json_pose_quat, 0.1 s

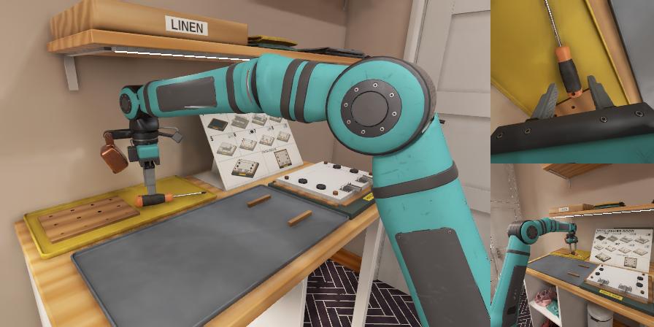R 657 546 61, 0 -1 -100, -97 -26 0, 52. Base. Camera -92 430 352, 94 -18 -30, -19 -98 1
{"arm": {"position": [0.657, 0.546, 0.061], "rotation": [0.003, 0.794, -0.608, 0.000], "gripper": 0.052}, "base": [0.000, 0.000, 0.000]}

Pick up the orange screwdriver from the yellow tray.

{"arm": {"position": [0.657, 0.560, 0.052], "rotation": [0.003, 0.810, -0.586, 0.000]}}
